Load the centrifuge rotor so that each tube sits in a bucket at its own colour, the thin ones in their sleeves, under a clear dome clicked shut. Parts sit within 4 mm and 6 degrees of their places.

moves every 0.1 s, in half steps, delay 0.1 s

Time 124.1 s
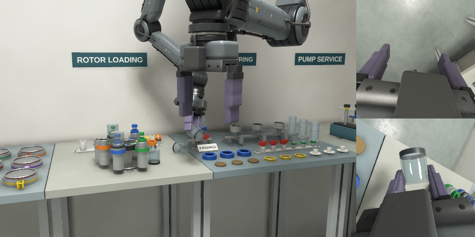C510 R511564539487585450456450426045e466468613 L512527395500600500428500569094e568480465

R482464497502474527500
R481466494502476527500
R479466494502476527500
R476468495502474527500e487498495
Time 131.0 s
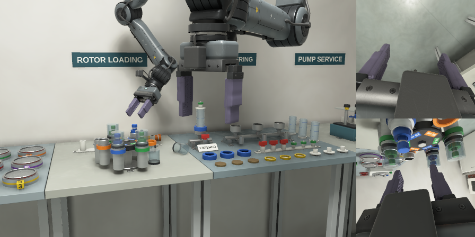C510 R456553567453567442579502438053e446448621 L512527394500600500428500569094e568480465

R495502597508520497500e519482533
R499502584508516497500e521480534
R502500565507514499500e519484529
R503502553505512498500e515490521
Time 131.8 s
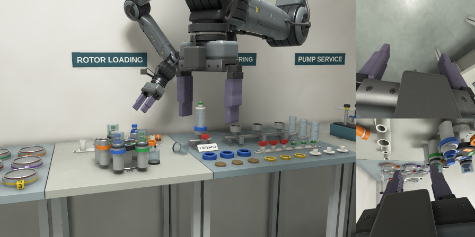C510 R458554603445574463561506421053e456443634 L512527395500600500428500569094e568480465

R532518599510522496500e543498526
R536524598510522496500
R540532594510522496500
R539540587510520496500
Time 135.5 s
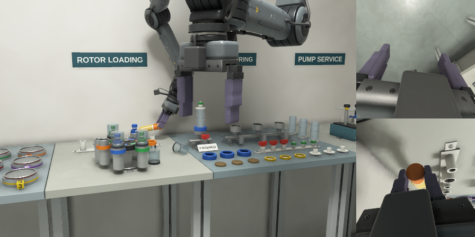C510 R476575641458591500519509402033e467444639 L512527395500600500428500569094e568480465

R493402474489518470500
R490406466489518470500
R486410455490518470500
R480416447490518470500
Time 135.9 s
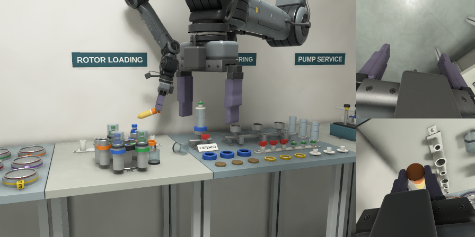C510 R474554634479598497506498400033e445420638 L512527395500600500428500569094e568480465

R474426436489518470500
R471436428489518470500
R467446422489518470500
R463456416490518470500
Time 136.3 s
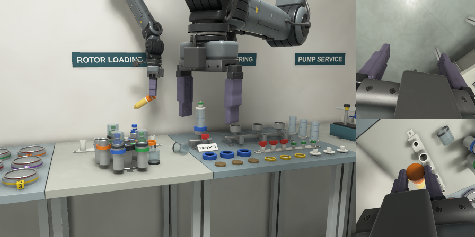C510 R469538620500600490491490401033e432399629 L512527395500600500428500569094e568480465

R460466411490518470500
R460474411490518470500
R461484415491516473500
R465492426493514475500
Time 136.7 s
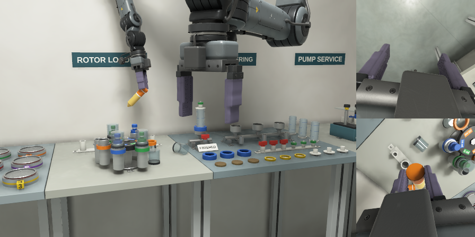C510 R460531600520596482475487404033e429390625 L512527395500600500428500569094e568480465

R475496445494510483500
R478498452495510485500
R474498442494512483500
R467500426492514477500
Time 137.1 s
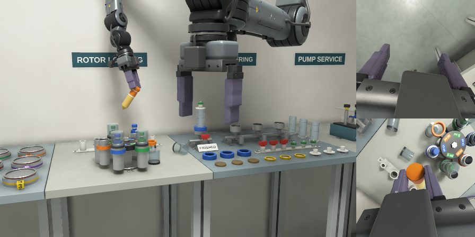C510 R454530587532591475465487407033e429394626 L512527395500600500428500569094e568480465

R461500413491516475500
R458502406490516472500
R456504405490518472500
R456508405490518470500
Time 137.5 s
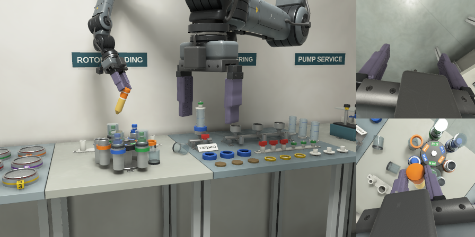C510 R445530568546581464451489413033e431410628 L512527395500600500428500569094e568480465

R456512405490518470500
R459520408491518473500
R462530418491516473500
R471538432493514475500
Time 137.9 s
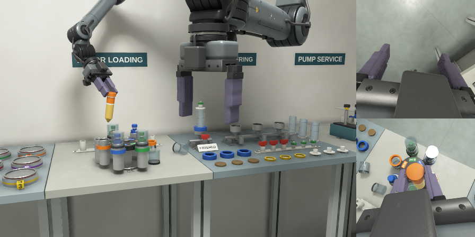C510 R435534547557566451438495422033e433436618 L512527395500600500428500569094e568480465

R484540459496510483500
R493534486497506492500
R496518499
hold
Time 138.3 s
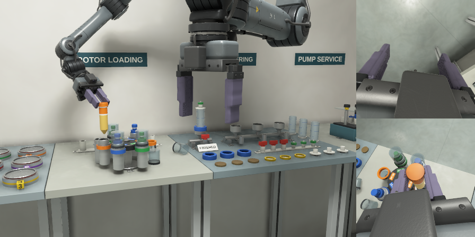C510 R432541539560557444432499426033e433445608 L513527394500600500428500569094e568480465

hold
R501500503501500498500
hold
hold
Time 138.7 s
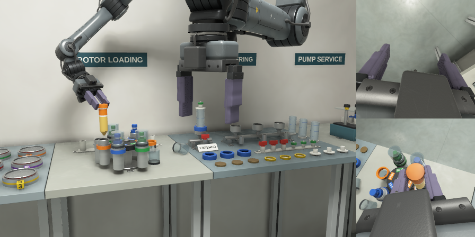C510 R432541540560557445432500426033e433445608 L512527395500600500428500569094e568480465

R499510502499500502505
R499522504
R499530502
R498534499499500502500
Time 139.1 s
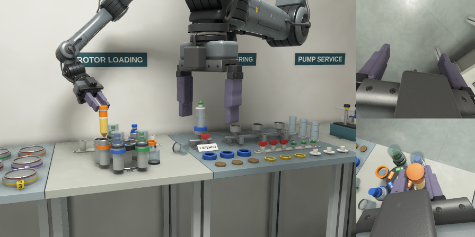C510 R432544540560557444432499426033e433447605 L512527395500600500428500569094e568480465

R498544499
R500558500500500500500
R503564499
R503564499
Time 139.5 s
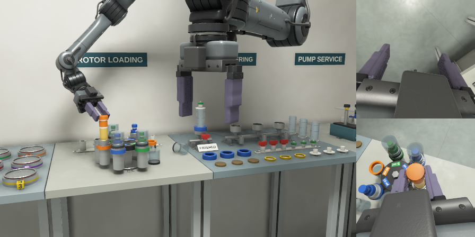C510 R432556540560557444432499426033e434455592 L512527395500600500428500569094e568480465

R500554500
R500540500500500500514
R497524501
R499512502
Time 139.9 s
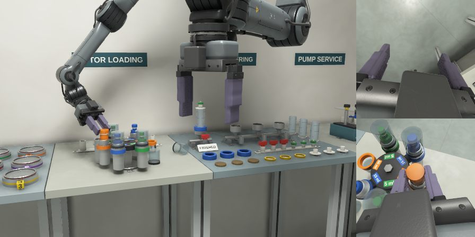C510 R432566540560557444432498426033e436460577 L512527394500600500428500569094e568480465

R499504502502500501500
R500500500
hold
hold
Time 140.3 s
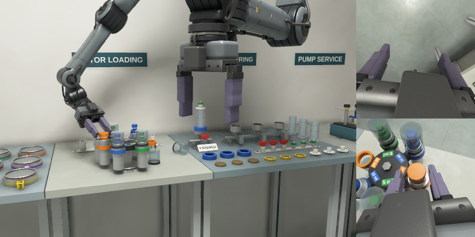C510 R432567540560557444432499426047e436460577 L512527395500600500428500569094e568480465

hold
hold
hold
hold
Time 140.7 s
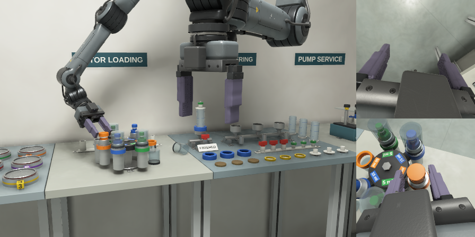C510 R432567540560557444432499426047e436460577 L512527395500600500428500569094e568480465

R502480501
R506462502500500500515
R515460510506500502500
R527470517510500506500
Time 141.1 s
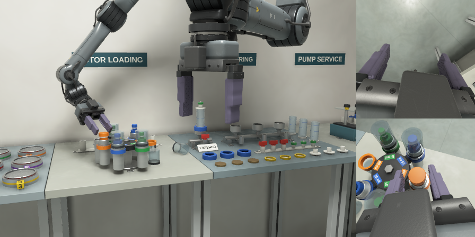C510 R433562540559558444432499426047e436457591 L512527395500600500428500569094e568480465

R539480526514498512500
R551488533519498518500
R566494539522498520500
R579498545524498520500
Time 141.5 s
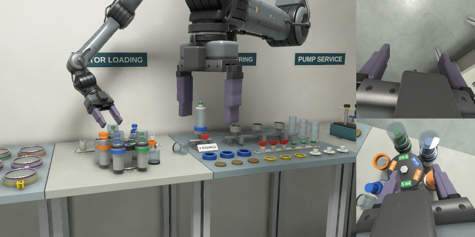C510 R443558547553571454433502426062e442450615 L512527395500600500428500569094e568480465

R585498545526500521500
R587500548526500521500
R578502546524498520500
R561502535519498516500
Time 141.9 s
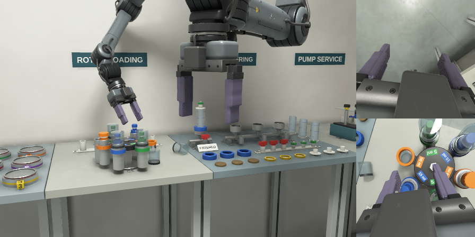C510 R461558558540587471433506426062e447442628 L512527395500600500428500569094e568480465

R548502530516498513500
R548502530516500513500
R556504533518500514500
R569510543523498518500
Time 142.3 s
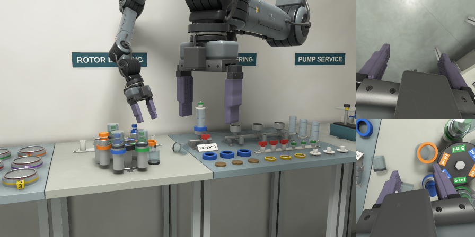C510 R473558565530594483433509427062e450441631 L512527395500600500428500569094e568480465

R579514549526498521500
R584518553528498522500
R581528552530498523500
R574540547529498525500e555552492
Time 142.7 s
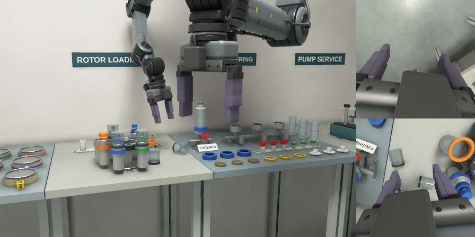C510 R491562576515599503432513428062e460448633 L512527395500600500428500569094e568480465

R566552544529498525500
R548566536528498522500
R529570525523498518500
R511558511514498512500
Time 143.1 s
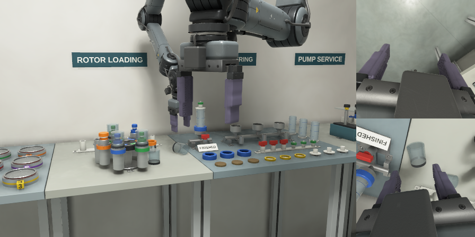C510 R504575584498597525430517430062e471461625 L513527395500600500428500569094e568480465

R501540503508500507500
R499520502
hold
hold
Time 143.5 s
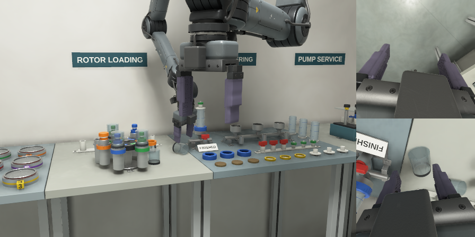C510 R505583585494595530430517431062e473465622 L512527394500600500428500569094e568480465

hold
R499524497
R501550498500498500500
R501556496
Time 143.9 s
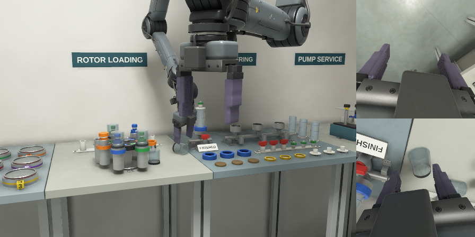C510 R504586585494595530430517431062e475468619 L512527395500600500428500569094e568480465

R500550500500498500471
R499532502
R502514501
R500504500
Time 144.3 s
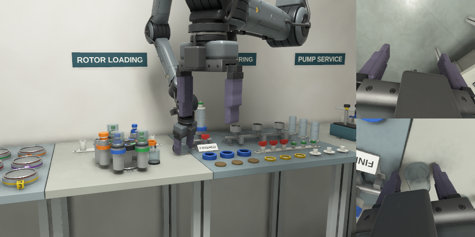C510 R505595585493595530431517430062e477471614 L512527394500600500428500569094e568480465

hold
hold
hold
R500500500
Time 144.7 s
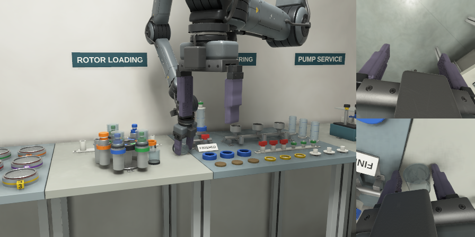C510 R505596585493595530431517430045e477471614 L512527395500600500428500569094e568480465

hold
hold
R500486500496502499500
R503470499493504497500
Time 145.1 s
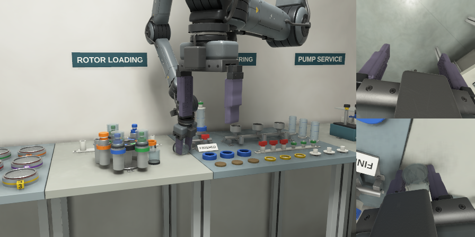C510 R505594585494596529430517430044e477470615 L513527394500600500428500569094e568480465

R500466500483508493500
R502470494472512489500
R503468493468514487500
R503466493468514487500
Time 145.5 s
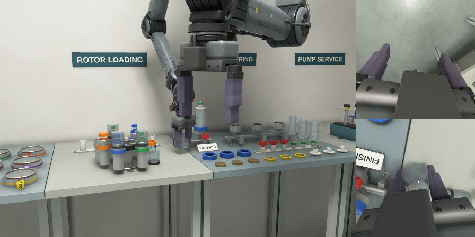C510 R505587584502599511426509434044e471462624 L512527395500600500428500569094e568480465

R502468490468514487500
R499468491468512487500
R499466491467512487500
R499464491467514487500
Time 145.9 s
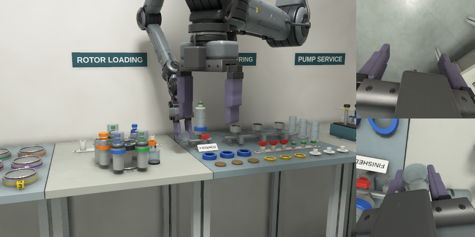C510 R505580582512598486420501440044e465453632 L512527395500600500428500569094e568480465

R497464490468514487500
R497466490468514487500
R495466491468514487500
R493464491468514487500
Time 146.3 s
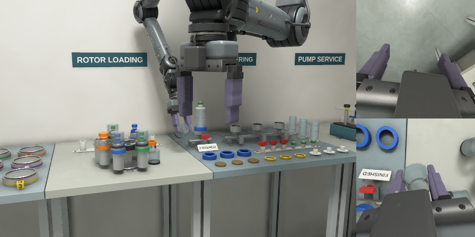C510 R505572580518590461414496450044e462445636 L512527395500600500428500569094e568480465

R491464490467514487500
R491464490467514487500
R491462490468514487500
R489462489468514487500
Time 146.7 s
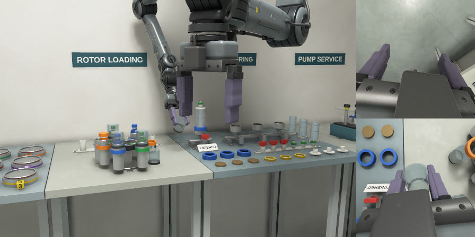C510 R503563577521576438408494461044e462441638 L512527395500600500428500569094e568480465

R485464490468514489500
R482466491468514489500
R483466489467514487500
R481466488467514487500
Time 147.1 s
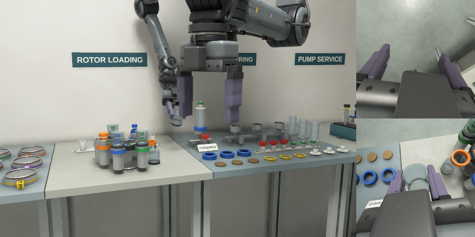C510 R499555575520556419404494473044e465441640 L512527395500600500428500569094e568480465

R478468489468514487500
R476470490468514487500
R474474490470514488500
R471478491474512490500
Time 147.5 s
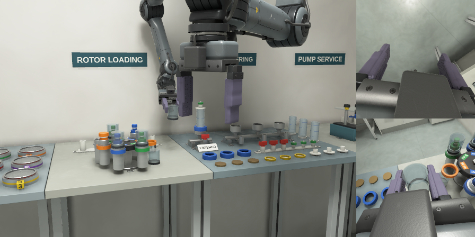C510 R493549573515533407401498484044e471444640 L512527395500600500428500569094e568480465

R457480489485506494500
R443482486494502498500
R441488485
R451496487
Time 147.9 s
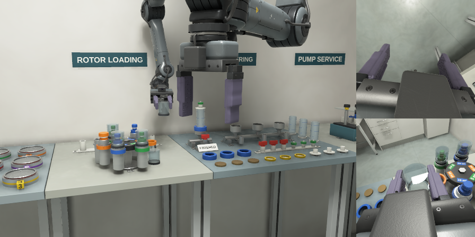C510 R482545570513526404401500487044e470444640 L512527395500600500428500569094e568480465

R443500486
R425502483
R411508480
R412514478
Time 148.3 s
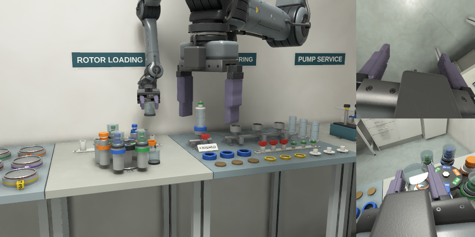C510 R466546567513526404401500487044e465445637 L512527395500600500428500569094e568480465

R435520485
R464524492
R486518497
hold
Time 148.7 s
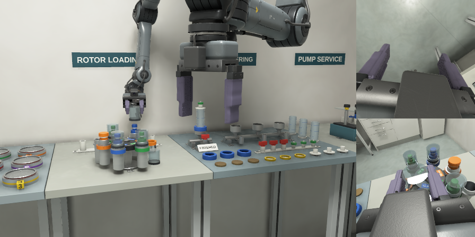C510 R457550564513526404401500487044e463449634 L513527394500600500428500569094e568480465

hold
hold
hold
hold
R500510500
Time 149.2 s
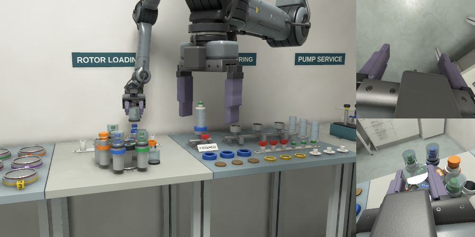C510 R457550564513526404401500487044e463449634 L512527395500600500428500569094e568480465

R501522498
R501526496
R501526498
R500526500
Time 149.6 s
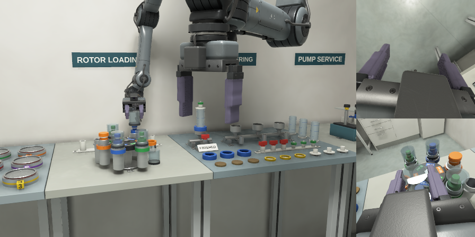C510 R457555564513526404401500487044e465454630 L512527395500600500428500569094e568480465

R500526500
R500526500
R500526500
R500526500
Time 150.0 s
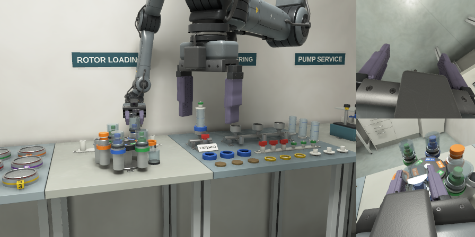C510 R457561564513526404401500487044e467459626 L512527395500600500428500569094e568480465

R500526500
R500522500500500500500
R500516500
R500514500
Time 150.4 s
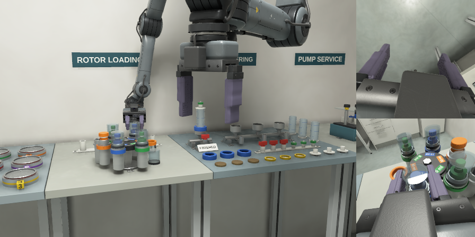C510 R457565564513525404401500487044e469464621 L512527395500600500428500569094e568480465

R500516500
hold
hold
R500508500504502501514
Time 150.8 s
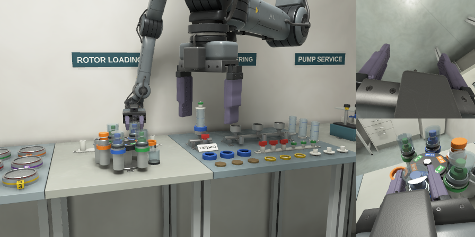C510 R457565564513524404401500486044e470465621 L512527395500600500428500569094e568480465

R500502500
R500500500
hold
hold
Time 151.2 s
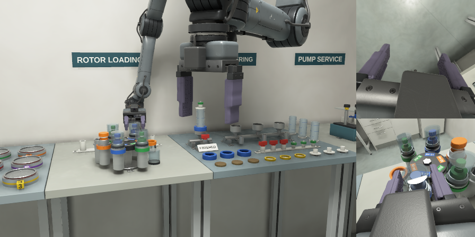C510 R457565564512525404401500487058e469464622 L512527395500600500428500569094e568480465

hold
hold
hold
R500476500
R500454500
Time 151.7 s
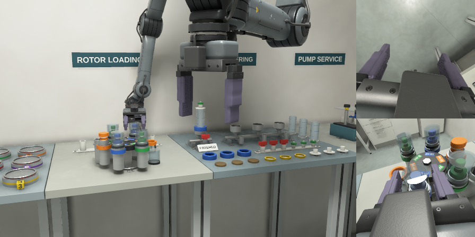C510 R457564564512525404401500487058e469461624 L512527394500600500428500569094e568480465

R499450504505504498500
R503456499509512493505
R509466493514518491500
R513478488518524488500e496454533
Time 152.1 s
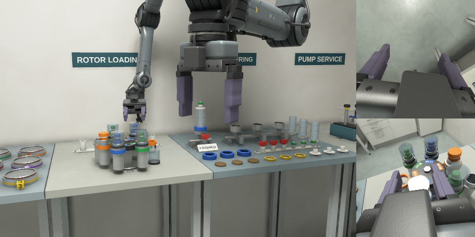C510 R457554564507530405400504493058e466449635 L512527395500600500428500569094e568480465

R517486485520526487500
R524492484520526487500
R526498484520528487500
R526500484520528487500
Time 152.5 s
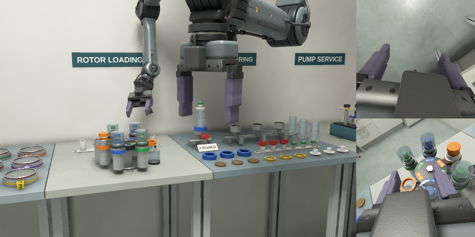C510 R461551560493545411402513515063e467442640 L512527395500600500428500569094e568480465

R524502484520524487500
R523504486520522488500
R523506486520522488500
R525508486518524488500
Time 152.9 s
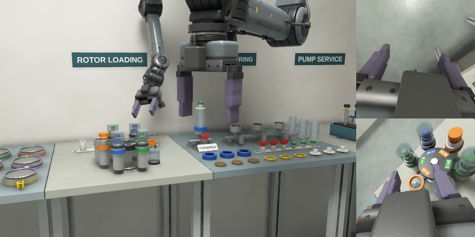C510 R467552557482560422408519535063e470441642 L512527395500600500428500569094e568480465

R525514486520526488500
R525518486522526487500
R524522488520526487500
R521528491520526487500
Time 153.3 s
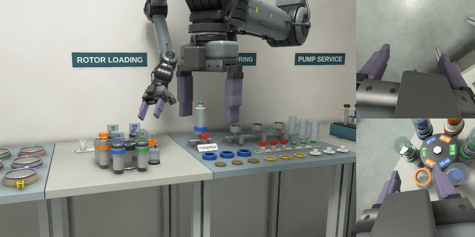C510 R472555554474573437419520556063e477445642 L513527394500600500428500569094e568480465

R518534492523526486500
R513534494523526486500
R511536500520526487500
R510538502520526487500
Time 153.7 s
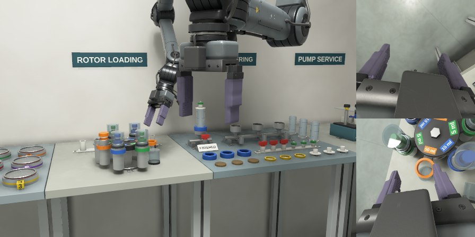C510 R476562553472585455435517574063e485452638 L512527394500600500428500569094e568480465

R507538503522526487500
R505538504522526487500
R505536504520526487500e519532469
R502534505520526487500
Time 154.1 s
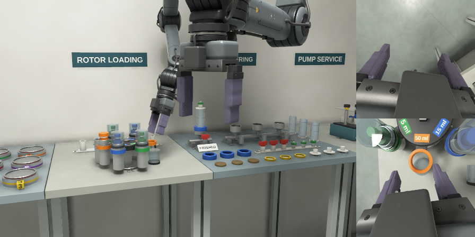C510 R478571553474593476453510588063e491460632 L512527395500600500428500569094e568480465

R500532504520522488500
R502532505517520490500
R499534504511514494500
R496532500506506496500
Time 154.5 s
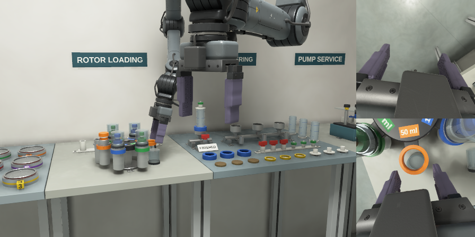C510 R478579554479598492469501595063e496466625 L512527395500600500428500569094e568480465

R496520500
hold
hold
hold
